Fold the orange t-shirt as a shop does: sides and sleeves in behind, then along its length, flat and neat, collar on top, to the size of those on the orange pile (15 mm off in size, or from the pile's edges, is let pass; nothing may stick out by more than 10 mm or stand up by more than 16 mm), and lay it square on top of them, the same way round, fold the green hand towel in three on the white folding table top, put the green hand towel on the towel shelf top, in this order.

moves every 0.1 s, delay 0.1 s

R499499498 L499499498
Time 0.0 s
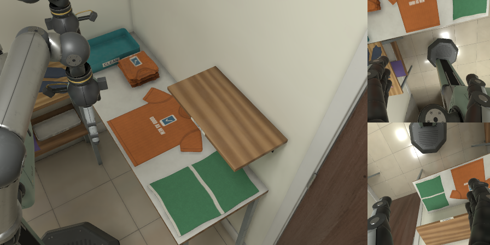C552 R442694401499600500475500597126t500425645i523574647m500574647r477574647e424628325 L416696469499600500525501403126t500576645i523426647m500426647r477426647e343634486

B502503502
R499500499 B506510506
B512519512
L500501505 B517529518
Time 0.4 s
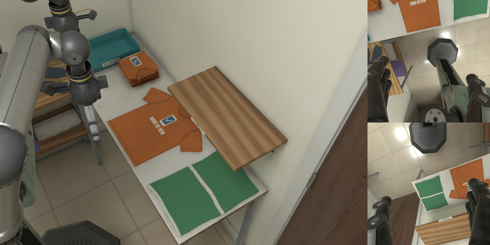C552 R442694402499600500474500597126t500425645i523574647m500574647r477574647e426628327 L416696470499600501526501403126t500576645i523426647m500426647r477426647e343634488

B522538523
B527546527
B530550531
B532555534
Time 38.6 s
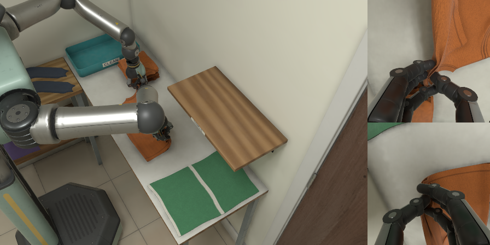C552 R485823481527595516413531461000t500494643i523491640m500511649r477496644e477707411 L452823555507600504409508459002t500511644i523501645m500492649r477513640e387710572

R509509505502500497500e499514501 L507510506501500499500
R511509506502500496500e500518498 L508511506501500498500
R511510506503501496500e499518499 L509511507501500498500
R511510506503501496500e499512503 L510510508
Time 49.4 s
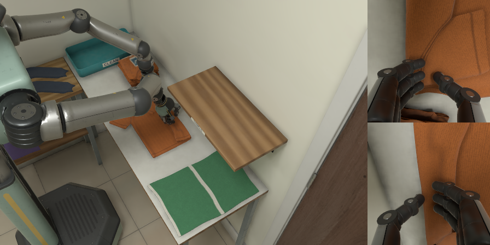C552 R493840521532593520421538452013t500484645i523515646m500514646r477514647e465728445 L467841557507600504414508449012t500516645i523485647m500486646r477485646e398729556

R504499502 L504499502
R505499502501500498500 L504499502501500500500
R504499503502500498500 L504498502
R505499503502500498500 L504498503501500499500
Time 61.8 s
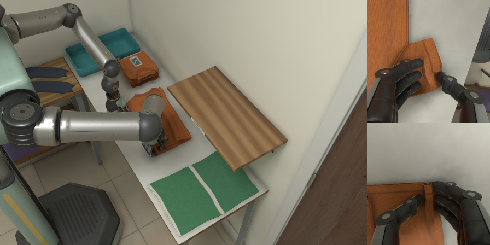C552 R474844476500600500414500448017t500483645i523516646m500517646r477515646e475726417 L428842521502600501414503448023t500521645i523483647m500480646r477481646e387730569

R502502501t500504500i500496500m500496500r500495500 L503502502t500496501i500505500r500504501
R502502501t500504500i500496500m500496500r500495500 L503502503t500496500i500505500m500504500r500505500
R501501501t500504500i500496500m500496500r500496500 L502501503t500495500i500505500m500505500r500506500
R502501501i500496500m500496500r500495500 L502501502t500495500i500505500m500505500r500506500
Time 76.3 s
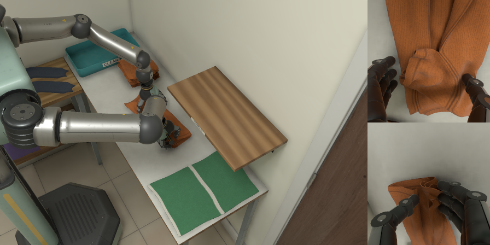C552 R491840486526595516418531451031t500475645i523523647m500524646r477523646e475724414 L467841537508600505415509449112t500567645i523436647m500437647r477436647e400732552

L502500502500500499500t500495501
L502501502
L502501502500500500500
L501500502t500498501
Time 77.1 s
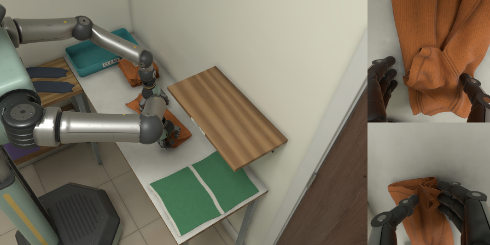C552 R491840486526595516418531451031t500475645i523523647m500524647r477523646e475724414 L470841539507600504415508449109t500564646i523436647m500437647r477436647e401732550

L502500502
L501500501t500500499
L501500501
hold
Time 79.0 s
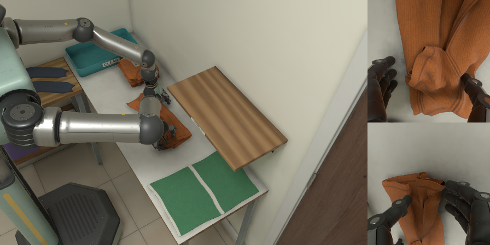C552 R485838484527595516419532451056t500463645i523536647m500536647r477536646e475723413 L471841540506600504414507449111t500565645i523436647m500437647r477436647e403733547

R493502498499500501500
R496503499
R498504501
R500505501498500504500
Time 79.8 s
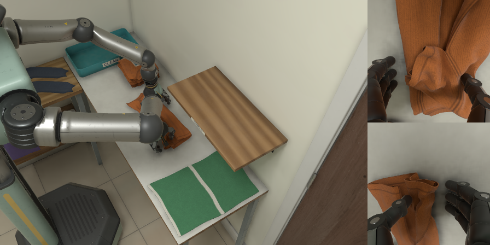C552 R483842484520597512416523450056t500463645i523536647m500536647r477536646e475725415 L471841540506600504414507449111t500566645i523436647m500437647r477436647e403733547

hold
R499498500501500499500
R499498501501500497500
R499498501502500495500
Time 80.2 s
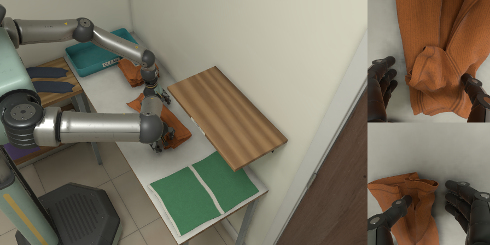C552 R483842484520597513416523450056t500463645i523536647m500536647r477536646e475725415 L471841540506600504414507449112t500566645i523436647m500437647r477436647e403733547

R499498501503500495500
R499498500503500495500
R500498501503500494500 L498500500500500500500
R501498502504500494500
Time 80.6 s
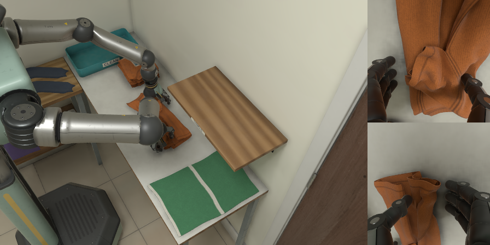C552 R483841484528595516419532452056t500463645i523536647m500536647r477536646e475725414 L471841540506600504414507449112t500566645i523436647m500437647r477436647e403733547

R503498503504500495500
R506498504503500496500 L498500500500500499500
R507498505502500496500 Lt500500499
R504498503
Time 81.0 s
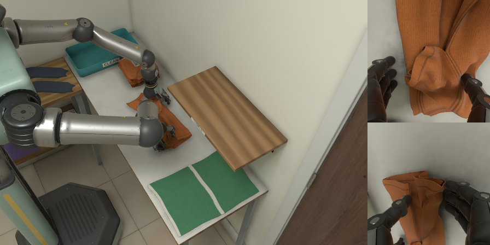C552 R486841486535592521421540453056t500463645i523536647m500536647r477536646e475726412 L471841540506600504414507449112t500566645i523436647m500437647r477436647e403733547

hold
hold
hold
R498499500t500501500
R494501497500500499500t500504500i500496500m500496500r500496500
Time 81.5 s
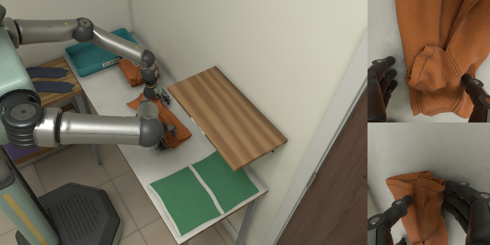C552 R486840486536591521422541454056t500463645i523536647m500536647r477536646e475726412 L471841540506600504415507449112t500566644i523436647m500437647r477436647e402733548

R490503495t500505500i500493500m500493500r500495500 Lt500499501
R492503496499500502500t500505500i500495500m500495500r500495500
R497502498498500505500t500505500i500495500m500495500r500495500
R499502500496500506500t500505500i500496500m500496500r500496500
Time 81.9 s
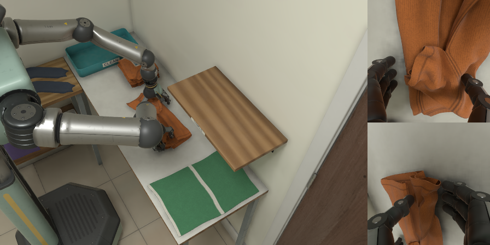C552 R484841485535591521422541453046t500466645i523530646m500530646r477531646e475727412 L471841540506600504415507449112t500566645i523436647m500437647r477436647e402733548

R500501501496500506500t500503499i500499500m500499500r500499500
R500500501496500506500t500511497i500495499m500495499r500495499
R500500501496500506500t500516495i500492498m500492498r500492498
R500499501497500505500t500515496
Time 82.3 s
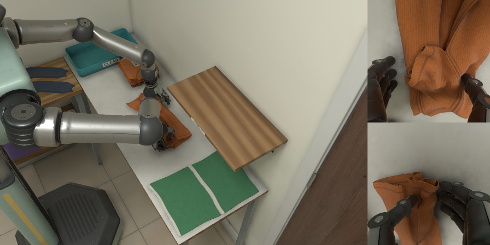C552 R484842485526595516418531451037t500472644i523526646m500527646r477527646e475727414 L471841540506600503415507449112t500566645i523436647m500437647r477436647e402733548

R500499500498500504500t500508498i500495499m500495499
R499499500498500503500t500501501i500498501m500498501r500498501
R499499500499500501500t500497502 Lt500498501
Rt500496502r500500501
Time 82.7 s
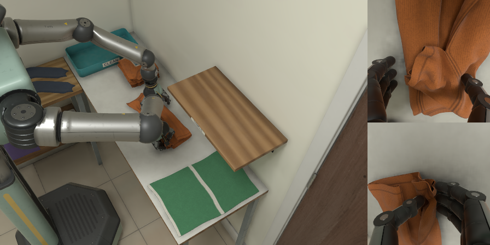C552 R484843485520597512416523450018t500484642i523519645m500519645r477520645e474726416 L471841540506600503414507449112t500566645i523436647m500437647r477436647e402733548

Rt500497502
Rt500497502r500500501 Lt500499500
Lt500499500
Rt500502500i500498500m500498500r500498500
R498499500t500511496i500494499m500494499r500493498
R498499499t500520491i500489497m500489497r500489496
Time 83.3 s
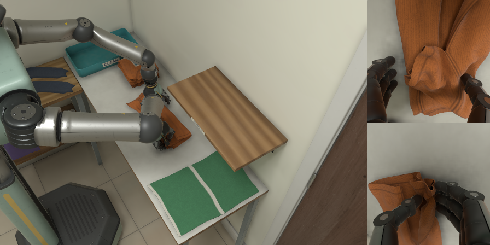C552 R484842485520597512416523450020t500481644i523518646m500518646r477519646e474726416 L471841540506600503414507449111t500566645i523436647m500437647r477436647e402733548

R498499499t500522490i500488496m500488496r500488496
R497499499i500490497m500490497r500490497
R497499499t500512495i500493498m500490497r500493498
R498499499i500495499m500488497r500495499e500498503
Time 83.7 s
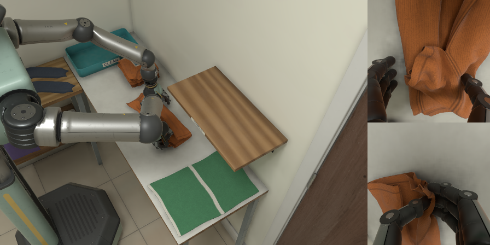C552 R483842485520597512416523450000t500496639i523506642m500514645r477507642e475726416 L471841540506600503414507449111t500566645i523436647m500437647r477436647e402733548

Rt500511495i500495499m500487496r500496500
R499499500m500486495
Rt500512494i500496499m500485495r500496499 Lt500499500
Ri500496499
Rt500513494i500496499m500484495r500496499
Rt500513493i500496499m500483494
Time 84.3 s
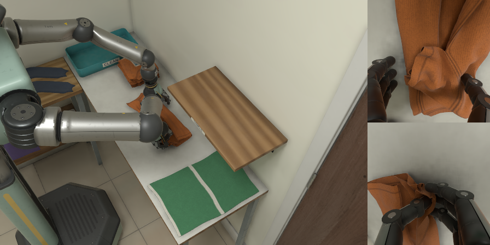C552 R483842484520597512416523450000t500497640i523502643m500514647r477502642e475726416 L471841540506600503414507449111t500566645i523436647m500437647r477436647e402733548

Rt500514492i500495498
Rm500482493r500497499
Rt500514492r500497499
hold
Ri500496499m500481493
Rt500514492
Rr500498499
hold
Rt500515491r500497499
Ri500496498 Lt500498501
L499497500t500495501i500503500m500503500r500503500
Rm500480492 L499494500t500492501i500506500m500507500r500507500
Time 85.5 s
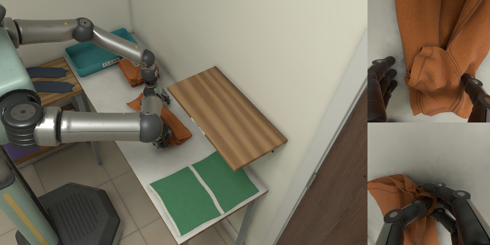C552 R483842484520597512416523450000t500498640i523499643m500515648r477498642e475726416 L471841540506600503415507449111t500566645i523436647m500437647r477436647e402733548

L499492500t500489500i500509500m500510500r500510500
L499490499t500491500i500510500m500511500r500511500
L499488500t500493500i500511500m500511500r500511500
L499488501t500494500i500511500m500511500r500511500
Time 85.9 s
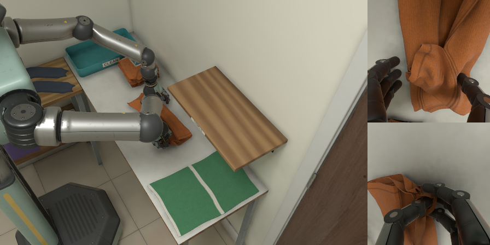C552 R483843484520597512416523450000t500498640i523498642m500515648r477498641e475726416 L471838540506600504414507449092t500556645i523445647m500447647r477446647e402731549

L499489501t500494500i500511500m500511500r500511500
L499490500499500500500t500493500i500511500m500511500r500511500
L499492501t500492500i500511500m500512500r500511500
L500493502t500491500i500511500m500512500r500512500
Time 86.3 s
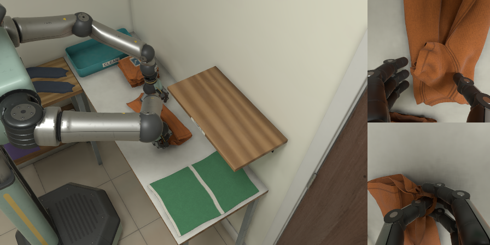C552 R483842484520597512416523450000t500498640i523498642m500515648r477498641e475726416 L471834540506600503414507449073t500550646i523459647m500460647r477460647e402729551

L501494504499500501500t500490500i500506500m500505500r500505500
L503495506t500491500i500506500m500505500r500505500
L504496507499500501500t500490500i500505500r500504500
L504497508500500502500t500489500
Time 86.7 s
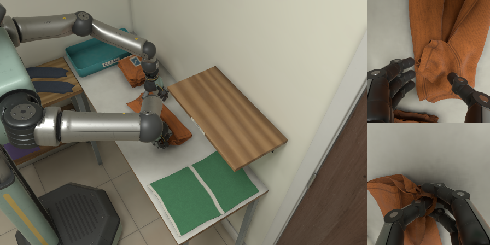C552 R483842484520597512416523450000t500498640i523498642m500515648r477498641e475726416 L473832542505600502414506449053t500540646i523468647m500469647r477469647e402728550

L503498508500500501500t500495499i500504499m500504499r500504499
L503498505i500501499m500500499r500501499
L501498504500500500500t500497500
Lt500497500i500499500m500499500r500499500
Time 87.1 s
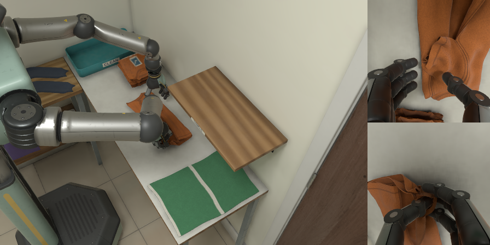C552 R483843484520597512416523450000t500498640i523498642m500515648r477498641e475726416 L475831545504600502414504449042t500533645i523473646m500473646r477473646e405728546

hold
hold
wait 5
L498503499
L498507498
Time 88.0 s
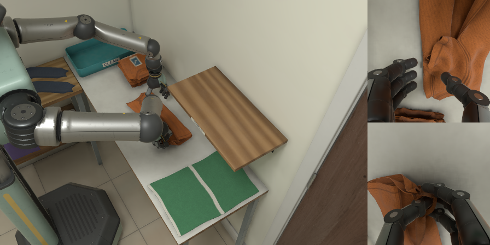C552 R483843484520597512416523450000t500498640i523498642m500515648r477498641e475726416 L475831545503600502414504449040t500530645i523472646m500472646r477473646e405728546

L498510498499500501500
L499511498
L499512497
L499511497500500500500
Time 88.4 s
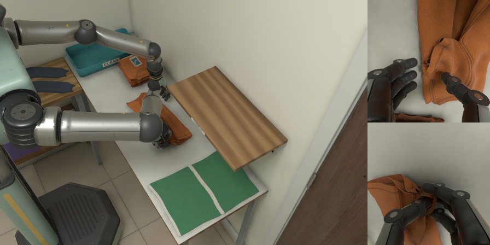C552 R483843484520597512416523450000t500498640i523498642m500515648r477498641e475726416 L476835545502600501414502448040t500530645i523472646m500472646r477473646e407731540

L498509498
L498507498
L497503499500500500500
hold
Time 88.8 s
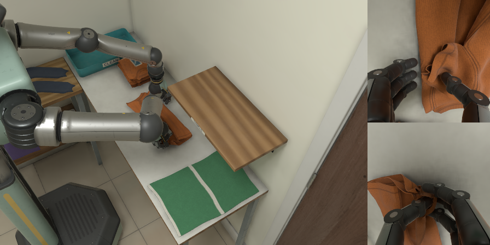C552 R483843484520597512416523450000t500498640i523498642m500515648r477498641e475726416 L477840544502600501414502448040t500530645i523472646m500472646r477473646e408736533

L497498499
hold
hold
hold
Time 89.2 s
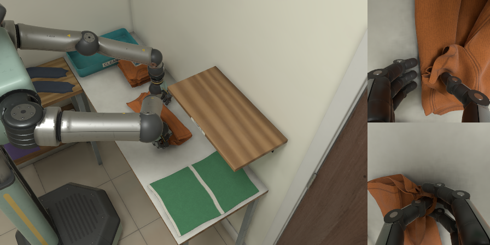C552 R483843484520597512416523450000t500498640i523498642m500515648r477498641e475726416 L477841544502600500414502448040t500530645i523472646m500472646r477473646e409736531

hold
L495498500
L494497500
hold
hold
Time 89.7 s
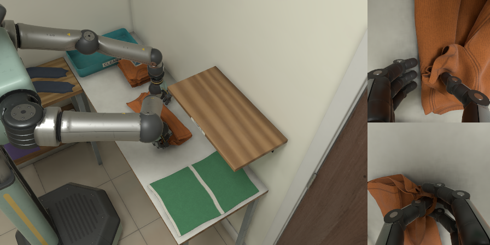C552 R483843484520597512416523450000t500498640i523498642m500515648r477498641e475726416 L476840544502600500414502448040t500530645i523472646m500472646r477473646e408736533

hold
Lt500499500i500501500
Lt500495500i500504500m500504500r500504500
hold
Lt500495499i500504500m500504500r500504500
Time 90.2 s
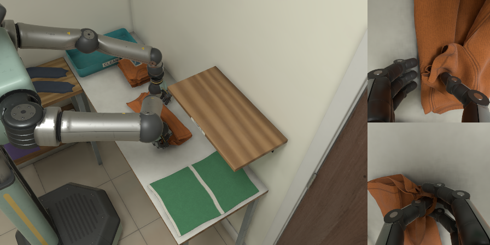C552 R483843484520597512416523450000t500498640i523498642m500515648r477498641e475726416 L476840544502600500414502448038t500529645i523474646m500473646r477473646e408736534

Lt500495499i500504500m500504500r500504500
Lt500495500i500504500m500504500r500504500
Li500504500m500504500r500504500
Lt500496500i500504500m500504500r500504500
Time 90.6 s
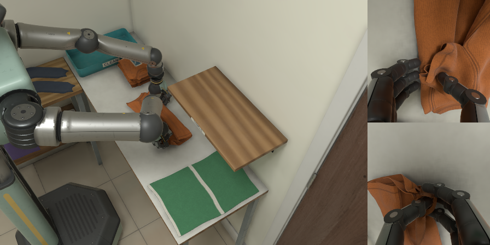C552 R483843484520597512416523450000t500498640i523498642m500515648r477498641e475726416 L476840544502600500414502448027t500523644i523478646m500478646r477478646e408736534

Lt500495500i500504500m500504500r500504500
Li500504500m500504500r500504500
Lt500496500i500504500m500504500r500504500
Lt500496500i500504500m500504500r500504500
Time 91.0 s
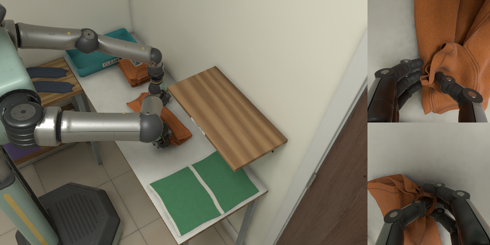C552 R483843484520597512416523450000t500498640i523498642m500515648r477498641e475726416 L476840544502600500414502448018t500518645i523483646m500483646r477483646e408736534

Lt500495500i500504500m500504500r500504500
Li500505500m500504500r500504500
Lt500495500i500505500m500504500r500504500
Lt500495500i500505500m500504500r500504500
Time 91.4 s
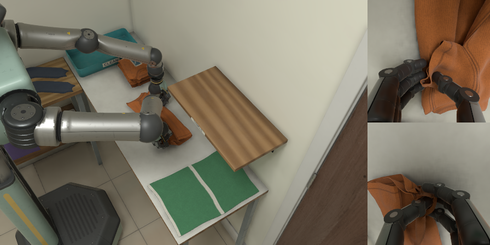C552 R483843484520597512416523450000t500498640i523498642m500515648r477498641e475726416 L476840544502600500414502448009t500514645i523488646m500487646r477488646e408736534

Lt500495500i500505500m500504500r500504500
Lt500495500i500505500m500504500r500504500
Lt500495500i500505500m500505500r500505500
Lt500494500i500505500m500506500r500505500
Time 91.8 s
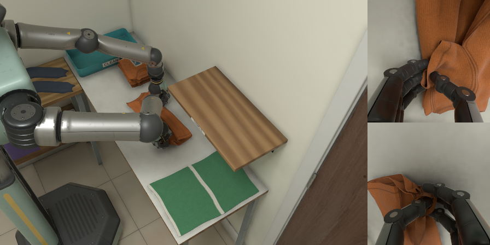C552 R483843484520597512416523450000t500498640i523498642m500515648r477498641e475726416 L476840544502600500414502448003t500510645i523493647m500490647r477492646e408736534

Lt500495499i500506500m500507499r500505500
Lt500498499m500503499r500505500
Lt500488495i500505498m500508497r500504498
L496499499t500478489i500509495m500514494r500508496
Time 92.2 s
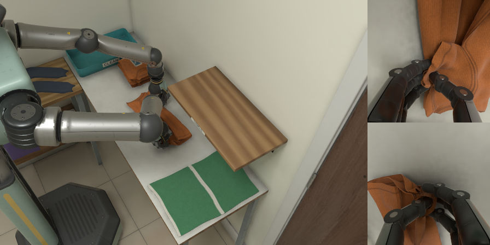C552 R483843484520597512416523450000t500498640i523498642m500515648r477498641e475726416 L476840544502600500414502448002t500510647i523498648m500490648r477497647e408736534

Lt500471482i500513492m500519491r500512493
Lt500472483
Li500507496
Lt500479486r500503499
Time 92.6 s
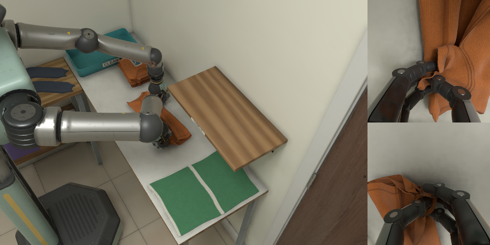C552 R483843484520597512416523450000t500498640i523498642m500515648r477498641e475726416 L476840544502600500414502449000t500503644i523507642m500487649r477505642e408736534

Lt500481487i500502499r500501500
Lt500482488
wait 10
R498498500 L495495499
R497497499500500501500 L494490499
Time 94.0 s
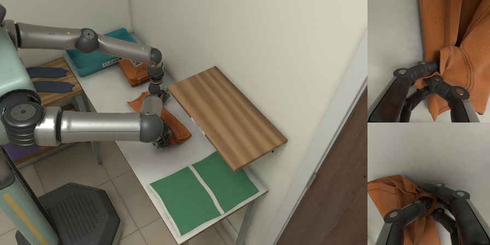C552 R483843484520597512416523450000t500498640i523498642m500515648r477498641e475726416 L476840544502600500414502448000t500499642i523509641m500485650r477509641e408736534

R497495499499500501500 L494487499500500501500
R497495499499500501500 L494486498
R496494499 L494483497
R496494498499500501500 L492482499499500500500
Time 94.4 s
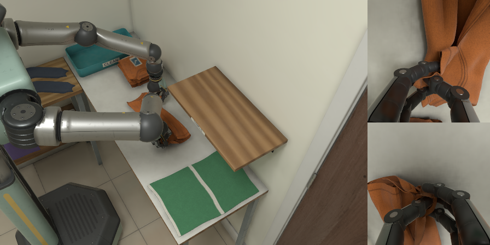C552 R482841484519598511416522450000t500498640i523498642m500515648r477498641e475725416 L475836543501600501414501449000t500498642i523510641m500484650r477509641e407732540

R496492498499500501500 L492481498
R496491498499500502500 L492481498499500501500
R496490498499500502500 L491480497
R496490498499500502500 L490479497e495486513
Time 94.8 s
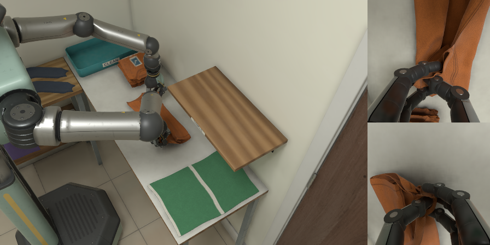C552 R481838483516598510416519450000t500498640i523498642m500515648r477498641e475723415 L472827543500600500414500449000t500498642i523511640m500484650r477509641e404727548

R495489499499500502500 L488479497
R495487499 L488478497
R494485499498500501500 L488478497e494485512
R494485500498500502500 L488477497e494481511
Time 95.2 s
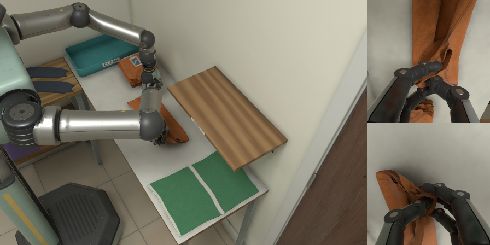C552 R479833483514599508415516449000t500498640i523498642m500515648r477498641e476720415 L467818542500600500414500449000t500498642i523511640m500484650r477509641e400721556

R494485500499500502500 L487477497e495482510
R494484499499500502500 L486477497e493482510
R494483499499500502500 L487478496e495481508
R495484499499500502500 L487478497e495481508
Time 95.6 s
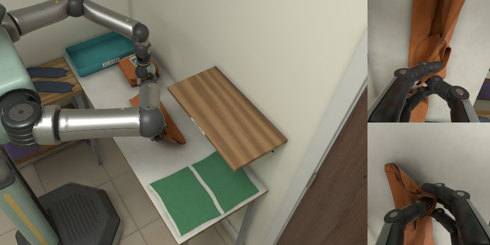C552 R477826483511599507415513449000t500498640i523498642m500515648r477498641e476716415 L462808541500600500414500449000t500498642i523511640m500484650r477509641e396713562

R495483499499500502500 L487478497500501500500e493483508
R495483499498500502500 L487479498e493481507
R494484499 L487481498499501500500e493482506
R494483500499500501500 L488480498e494481504
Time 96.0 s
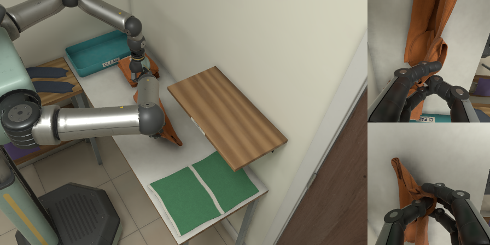C552 R475819482508600505415509449000t500498640i523498642m500515648r477498641e476713414 L457799540501600500414501449000t500498642i523511640m500484650r477509641e393704566

R494484499499500502500 L487482497500501501500e495482502
R495483499499500502500 L488482498e494484503
R495485499499500502500 L488484498500501500500e493488504
R495486499 L489484498e494492504
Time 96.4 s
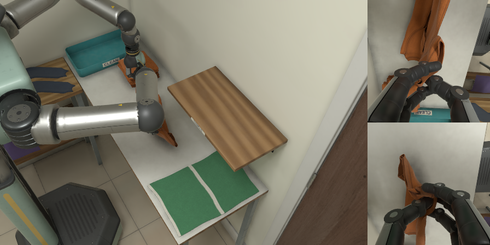C552 R473813482505600503414506449000t500498640i523498642m500515648r477498641e477709414 L452792539500600500413500450000t500498642i523511640m500484650r477509641e389696569

R496487499499500501500 L490487498e495494503
R496487500499500501500 L491488499
R496489500499500501500 L492490499500501501500
R497491500 L493491499e497490500
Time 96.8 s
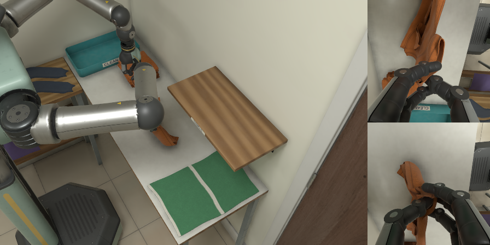C552 R471807482504600502414504449000t500498640i523498642m500515648r477498641e477706413 L448787539501600500413500451000t500498642i523511640m500484650r477509641e386692571

R498495499 L496494499m500526489
L498497499
hold
hold
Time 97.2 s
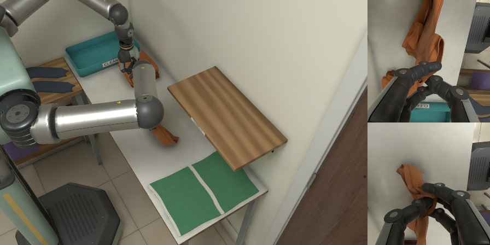C552 R471806482503600502414504449000t500498640i523498642m500515648r477498641e477704413 L447785538500600500413500452000t500498642i523511640m500484650r477509641e385689571

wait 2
L500500499
L501500499
L501500499
hold
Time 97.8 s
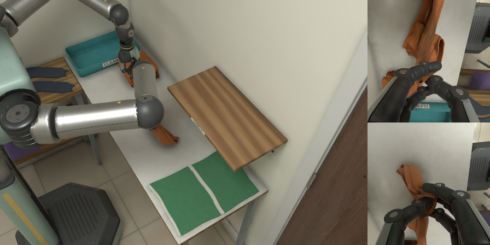C552 R471806482503600502414504449000t500498640i523498642m500515648r477498641e476704413 L447785538500600500412500452000t500498642i523511640m500484650r477509641e385690571

hold
L499499500500500499500
hold
hold
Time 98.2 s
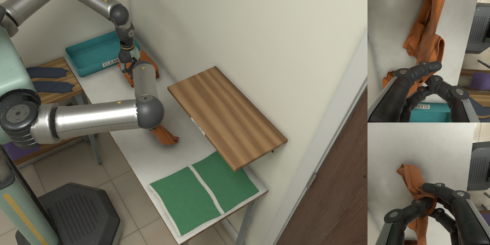C552 R471806482503600502414504449000t500498640i523498642m500515648r477498641e476704413 L448785538500600500412500452000t500498642i523511640m500484650r477509641e385690571

hold
R498494499 L496494499
R497489500499500501500 L494488499499501501500
R495485500e499486504 L492484499499502501500e496487499
